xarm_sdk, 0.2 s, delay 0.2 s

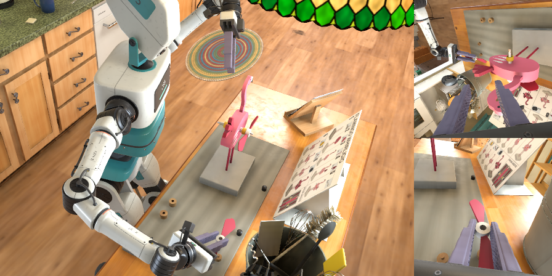R 462 -480 99, 46 74 -49, 86 -50 4, 26. L 382 -41 422, 17 -72 -67, 16 69 -71, 45. Base. Camera 480 -1229 1148, -9 75 -66, 98 20 9
right.set_servo_cartesian([461.9, -480.0, 99.0, 175.3, -60.6, 63.8])
right.set_gripper_position(175)
left.set_servo_cartesian([382.2, -40.6, 421.7, -133.4, 13.7, -179.2])
left.set_gripper_position(298)
base.move(0.0, 0.0, 0.0)

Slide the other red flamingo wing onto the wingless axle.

right.set_servo_cartesian([440.7, -397.8, 158.3, 172.6, -50.8, 54.8])
right.set_gripper_position(111)
left.set_servo_cartesian([381.7, -39.6, 422.0, -133.4, 13.7, -179.1])
base.move(-0.1, 0.1, 0.0)
